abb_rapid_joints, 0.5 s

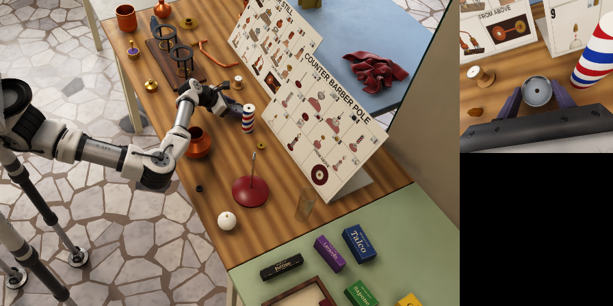R joints 34 71 -98 95 -156 66 75, 896 148 26, 74 1 -67, 2 -100 0, 59. Torso joints 625. Base. Camera 480 -841 1180, 22 56 -80, 94 -35 2
MoveAbsJ [33.7,71.4,-98.2,95.0,-155.9,65.6,75.5], vmax, fine, tool0;
g_MoveTo 59.1;
Set_torso [624.8];
Set_base [0.0,0.0,0.0];

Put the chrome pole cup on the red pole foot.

MoveAbsJ [39.0,74.8,-95.3,108.2,-152.5,75.1,76.3], vmax, fine, tool0;
g_MoveTo 49.3;
Set_base [0.0,-0.1,0.0];
